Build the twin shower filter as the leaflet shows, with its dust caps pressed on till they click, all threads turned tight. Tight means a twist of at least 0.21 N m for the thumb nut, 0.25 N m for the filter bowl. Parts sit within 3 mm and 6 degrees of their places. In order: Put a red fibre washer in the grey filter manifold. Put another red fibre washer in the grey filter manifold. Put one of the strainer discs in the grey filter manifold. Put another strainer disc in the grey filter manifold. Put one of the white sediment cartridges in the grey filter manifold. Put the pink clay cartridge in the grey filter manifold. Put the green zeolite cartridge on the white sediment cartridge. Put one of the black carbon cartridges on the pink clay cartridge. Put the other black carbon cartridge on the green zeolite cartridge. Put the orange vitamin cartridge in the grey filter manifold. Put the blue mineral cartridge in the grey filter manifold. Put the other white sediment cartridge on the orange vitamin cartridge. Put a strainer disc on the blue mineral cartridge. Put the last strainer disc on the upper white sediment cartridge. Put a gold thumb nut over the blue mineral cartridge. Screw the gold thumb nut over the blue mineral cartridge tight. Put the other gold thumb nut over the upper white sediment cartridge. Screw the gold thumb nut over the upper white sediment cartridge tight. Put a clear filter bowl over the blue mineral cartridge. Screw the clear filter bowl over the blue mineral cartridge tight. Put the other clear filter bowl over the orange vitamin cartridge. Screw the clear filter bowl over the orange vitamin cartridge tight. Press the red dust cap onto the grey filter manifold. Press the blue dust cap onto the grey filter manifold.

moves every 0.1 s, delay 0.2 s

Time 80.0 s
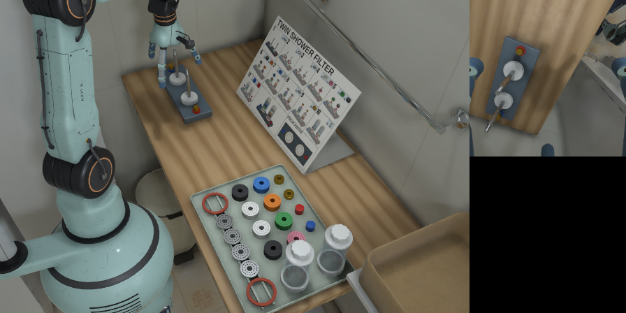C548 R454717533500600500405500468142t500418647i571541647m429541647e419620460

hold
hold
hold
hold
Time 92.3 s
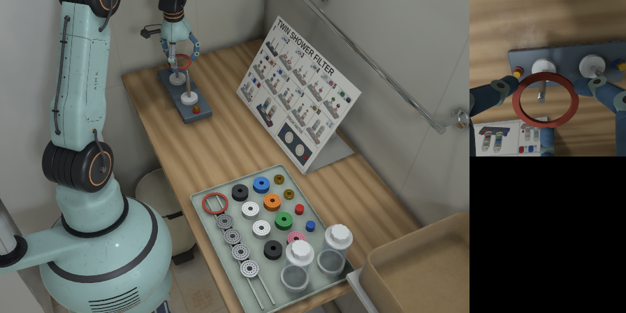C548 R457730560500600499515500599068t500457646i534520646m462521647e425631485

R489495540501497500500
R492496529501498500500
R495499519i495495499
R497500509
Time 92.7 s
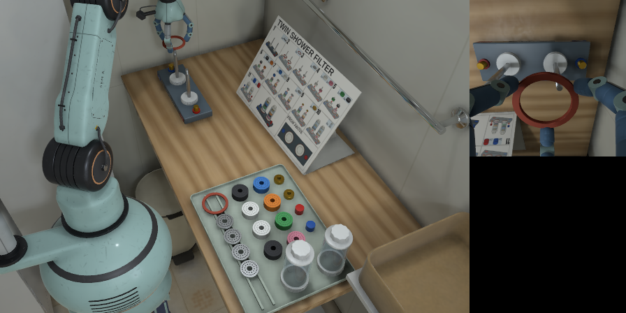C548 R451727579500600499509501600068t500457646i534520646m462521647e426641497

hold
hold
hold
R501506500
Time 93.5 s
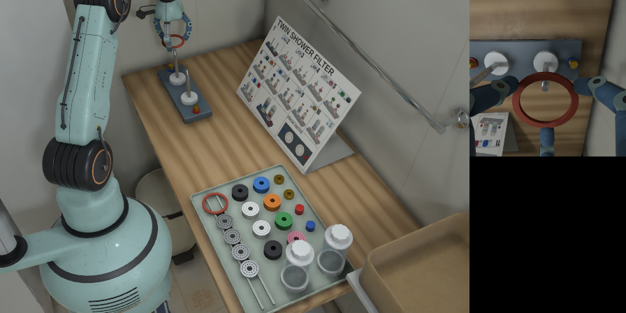C548 R450730582500600500508500600069t500456646i534520646m462521647e426645501

R500523500
R500526500
R500528500
R499529500
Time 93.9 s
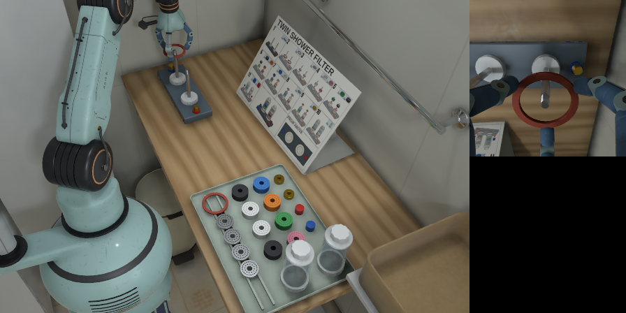C548 R450740582499600500508500600069t500456646i534520646m462521647e427648503

R499528500
R500528500
R500527500
R500523500
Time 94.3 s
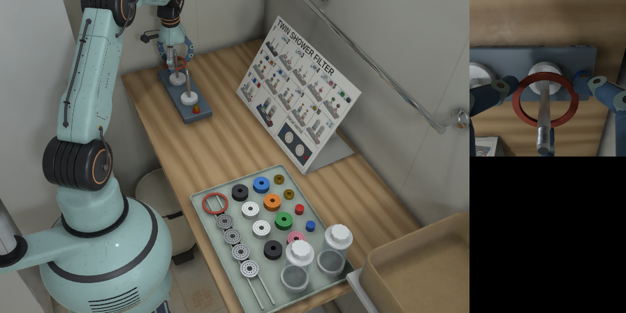C548 R450753582499600500508500600069t500456646i534520646m462521647e428652507

R500515500
R500507500
hold
R500500500
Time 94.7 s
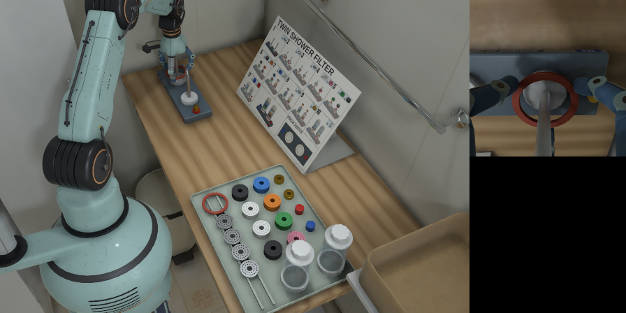C548 R450761582499600500508500600069t500456646i534520646m462521647e429656509

hold
Rt500505500i497497500m505496499
Rt500502500i499499500m502499500
Rt500499500i501501500m499501500
Rt500497500i503502500m497502500
Rt500495500i504503500m495502500
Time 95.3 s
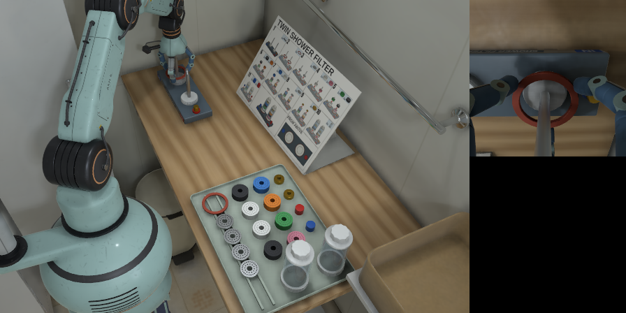C548 R450761582499600500508500600069t500456647i535520647m462521647e429656509

Rt500494500i508504500m495503500
Rt500497500i506503500m497502500
Rm499501500
hold
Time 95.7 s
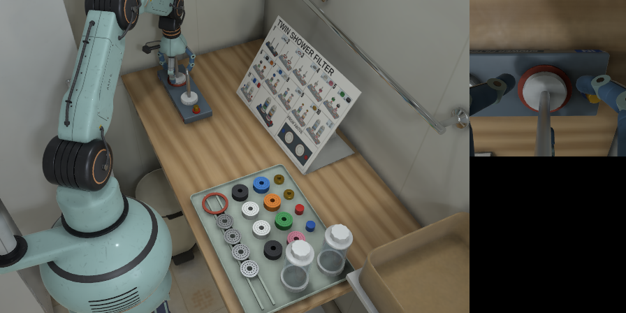C548 R450761582499600500508500600081t500450646i540523647m457524647e429656509

hold
R500491500t500499500i502501500m499501500
R500481500
R500473500
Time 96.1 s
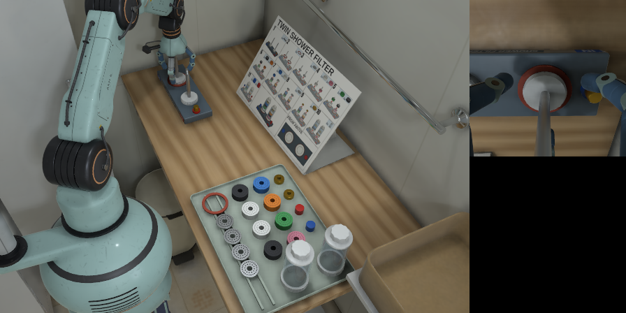C548 R450760582499600500508500600083t500450646i542525647m457525647e428655509

R500469500
R501466500
R501468499
R500473498
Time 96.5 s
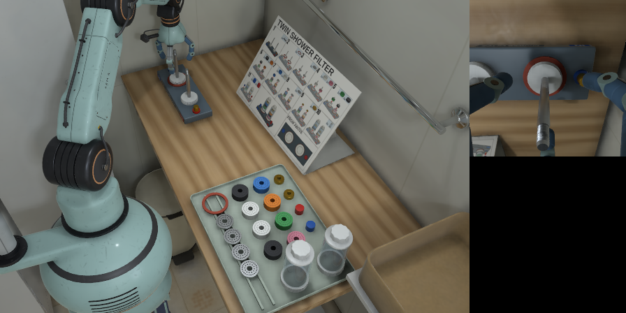C548 R450749582499600500509500600085t500449646i544525647m456525647e428652506

R501479495
R504484483499501500500
R507487470499503500500
R509488458500507500500
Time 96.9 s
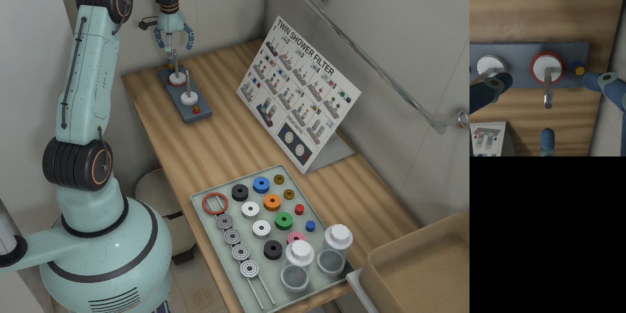C548 R451738580499600500509500600085t500449646i544525647m456525647e427647502

R511488450500509500500
R513490447500511500500
R514493448499512500500
R514497448499513500500
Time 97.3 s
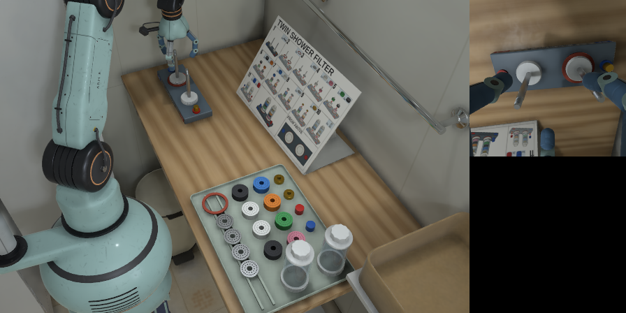C548 R456732558499600501522499598085t500449646i544525647m456525647e426632486

R514501447499513500500
R515507449499514500500
R515513451499515500500
R516519451499515500500
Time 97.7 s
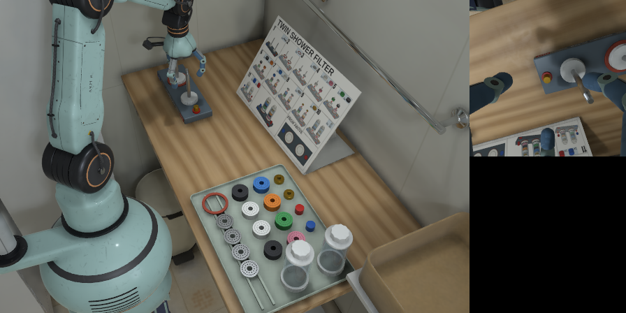C548 R462732538499600501538499592085t500449646i544525647m456525647e424625475

R516522453499515499500
R515524453499516499500
R515524453499515500500
R515523453499515500500
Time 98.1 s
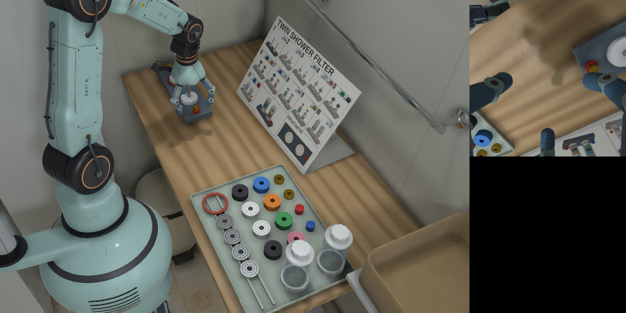C548 R469740517500600501559500581085t500449646i544525647m456525647e425622467

R514522453500515500500
R514520452500514499500
R514519451499514499500
R514519450499514500500
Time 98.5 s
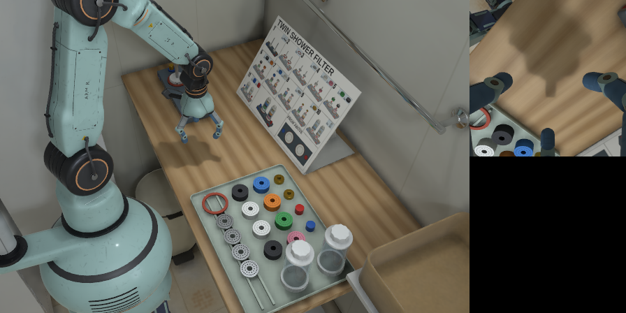C548 R476750496499600501576500565085t500449646i544525647m456525647e429622464

R514518451499512500500
R514516450499511499500
R514515450499511499500
R512513455499509500500
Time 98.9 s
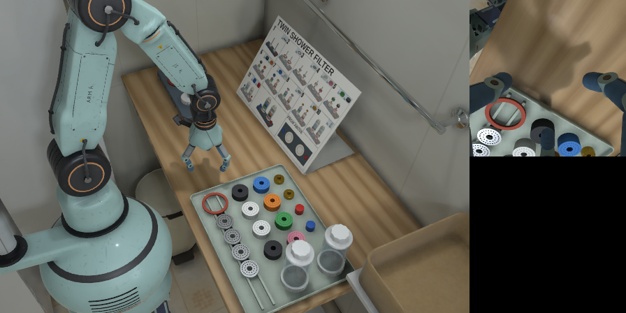C548 R482758475499600501587500549085t500449646i544525647m456525647e436622461

R510512460499507500500
R508509471
R505506482
R503504492
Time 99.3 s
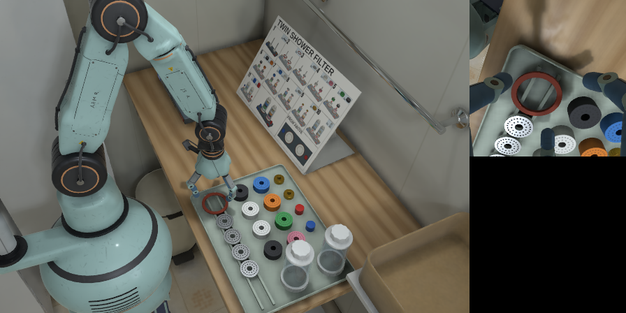C548 R487764455500600501593500538085t500449646i544525647m456525647e447624454

hold
R500500500
hold
R500499501500501500500
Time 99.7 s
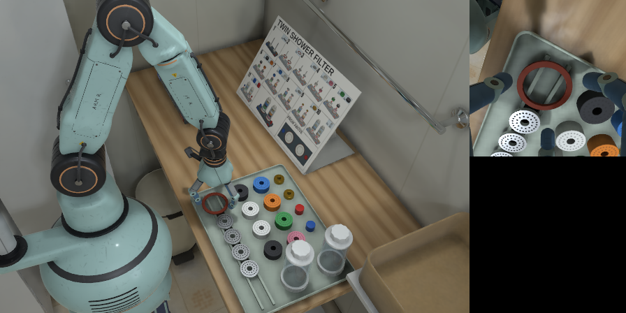C548 R488765453500600500593500538085t500449646i544525647m456525647e449625454

R499498509500505500500
R498494518500510500500
R497487525500520500500
R496481526500529500500
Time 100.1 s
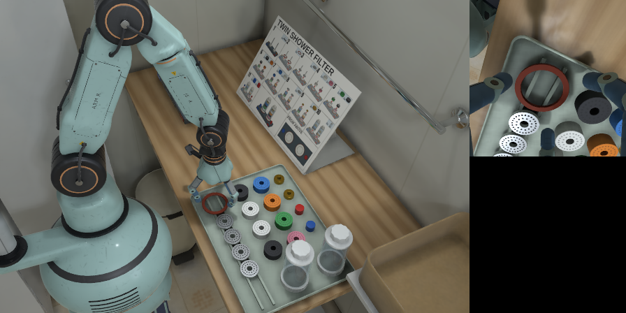C548 R488764455500600500594500533085t500449646i544525647m456525647e448625454

R497476518500535500500
R498473507501537500500
R501477491501536500500
R503486479500536500500
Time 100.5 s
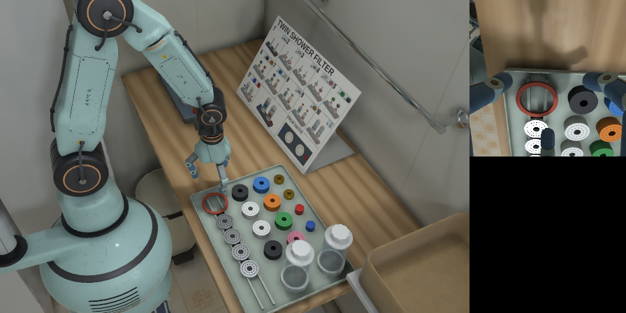C548 R486754464500600500598500482085t500449646i544525647m456526647e436621455

R503502476500537500500
R503516478500536500500
R503525483500533500500
R501529489500528500500
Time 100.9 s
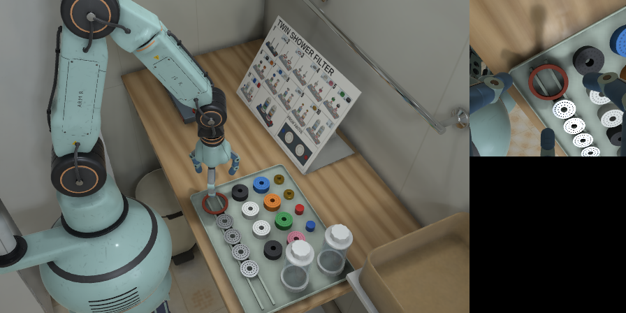C548 R487752456500600500579500438085t500449646i544525647m456526647e435620452

R500525495500519500500
R500518499500510500500
R500509500500504500500
R500503500
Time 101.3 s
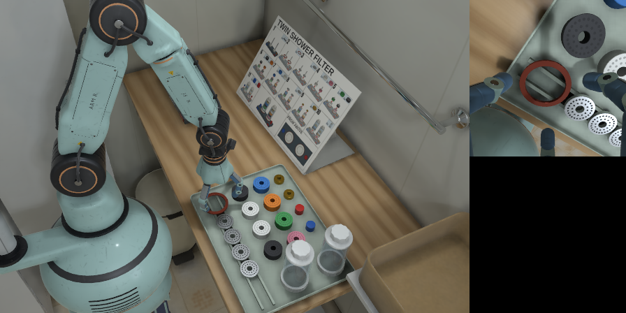C548 R488764452500600500551500414085t500449646i544525647m456526647e448624453

hold
hold
R499501500500502500500t500503500i497498500m503498500
R499503500500504500500t500507499i492495499m508495499
R499504499500506500500t500503500i497498500m503498500
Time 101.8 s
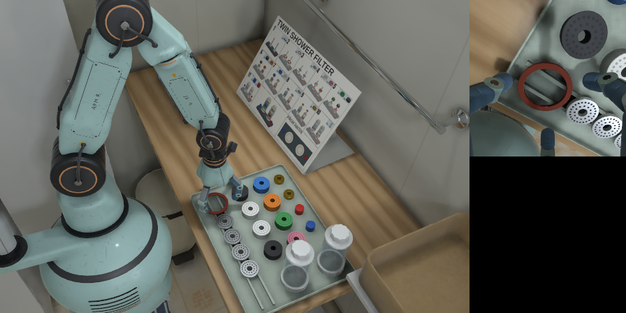C548 R488765452500600500550500413085t500449646i544525647m456526647e449625453

R500505499500506500500t500499500i501501500m499501500
R500509500500505500500
R500512501i503502500
R500513500
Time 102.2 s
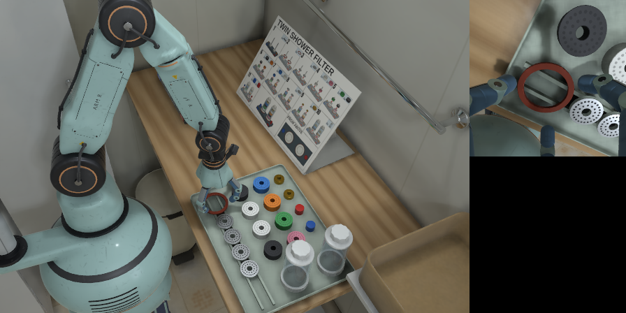C548 R488767452500600500542500409078t500452646i541523647m459524647e452626454

R500512500
R500507500
R500503500
Rt500497501
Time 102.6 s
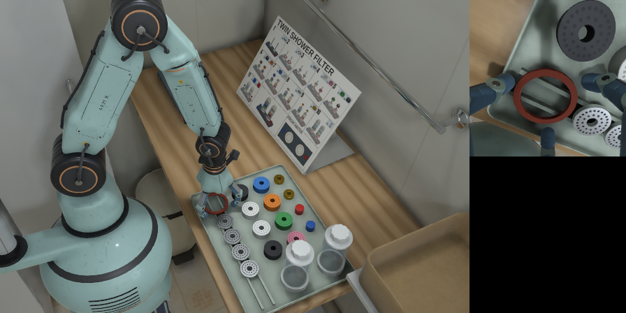C548 R488772452500600500541500409081t500453646i542525647m457525647e456628455

Rt500496501
Rt500504501i496497500m504497500
Rt500505500
Ri496497500m504497500
Rt500505500i496498500m504498500
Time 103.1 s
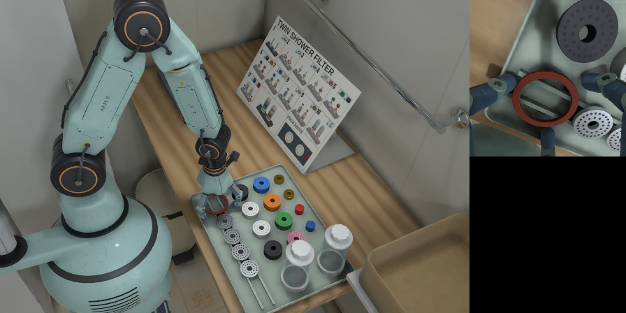C548 R488772452500600500541500409080t500453647i542524647m458525647e456629455

Rt500505500i496498500m504498500
Rt500500499i495498500m500501500
Rt500502499i497498499m503498499
Rt500506499i493496499m508495499
Rt500507499
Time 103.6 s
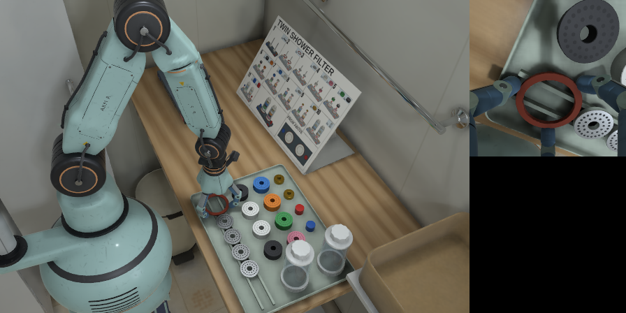C548 R488773452500600500541500409070t500458647i538522647m461523647e456629455

Rm508495499
hold
hold
R500494500
R499488502
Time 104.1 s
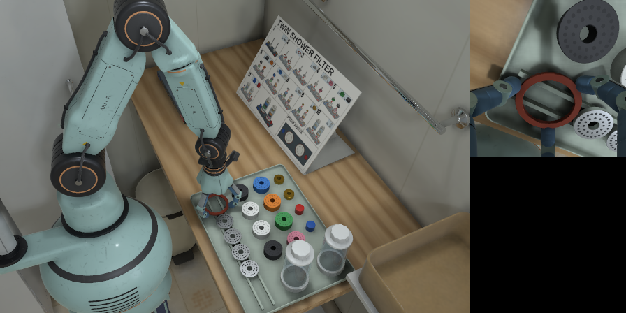C548 R488773452500600500541500409069t500459646i537521647m462522647e456629455

R496485509500498499500
R493484518500495500500
R491480529500487500500
R489475537500478500500
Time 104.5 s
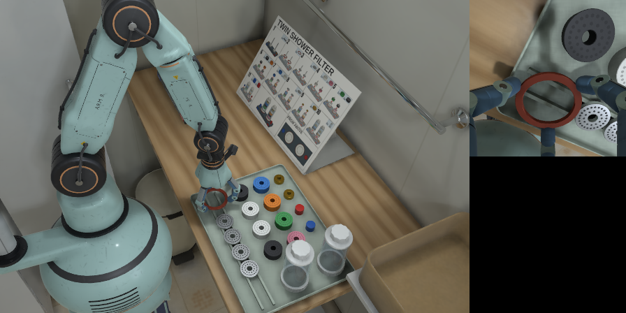C548 R487767454500600500543500410069t500459646i537521647m462522647e451626455

R488474539500474500500
R489475536500473501500
R490476533500473501500
R492477531501473500500
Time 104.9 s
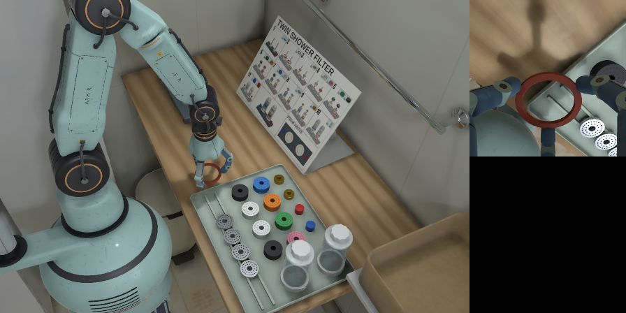C548 R482757470501600500570499428069t500459646i537521647m462522647e437622458

R492478530501473500500
R493478529500473501500
R494479528500473501500m507494499
R495479528501473501500
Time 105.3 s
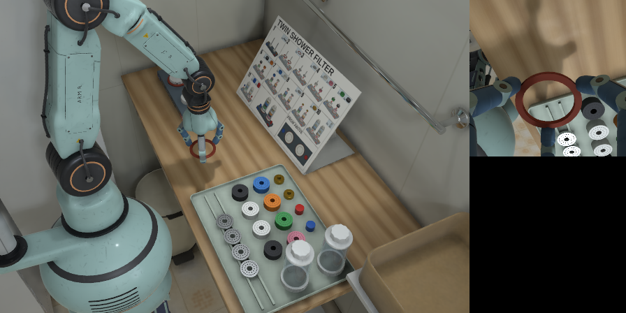C548 R477746485501600500594499467069t500459646i537521647m462522647e425619457

R495480527501473501500
R495480527500473500500
R495482528500474500500
R495483529500473500500
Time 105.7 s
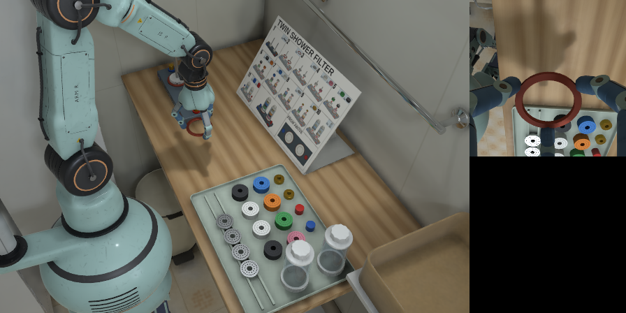C548 R475737497500600500600500508069t500459646i537521647m462522647e421618457

R496485530500473500500
R496487530501474501500
R496489532501474501500
R495492534500473500500
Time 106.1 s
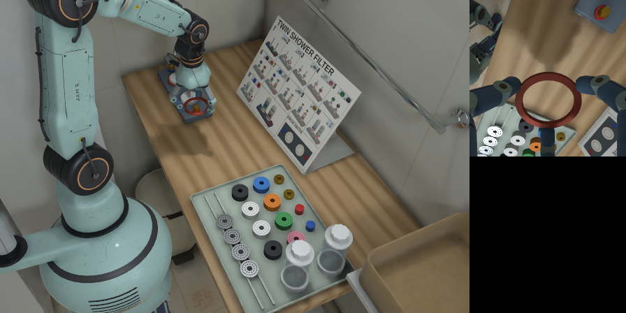C548 R473731508500600500590500543069t500459646i537521647m462522647e421619458

R494495535500473500500
R494498537500473500500
R494501538500473501500
R493503540501473501500
